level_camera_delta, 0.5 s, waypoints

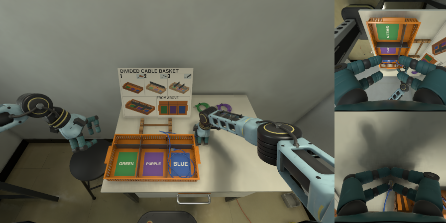R 186 752 400, -2 100 2, 2 2 -100, 0, tips 19 -7 108, 19 8 108, -19 12 108, -19 -11 108. L -272 507 265, 42 91 0, 0 -1 100, 27, tips 19 22 109, 19 -22 109, -19 -22 109, -19 22 109. Base. Head 0 52. Camera 1514, 0 79 62, 100 0 0

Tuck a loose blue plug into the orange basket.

R504484503508503503500t500500500i500500500m500500500r500500501 L500500500500500500499t500500500i500500500m500500500r500500500 B500500500 E500500
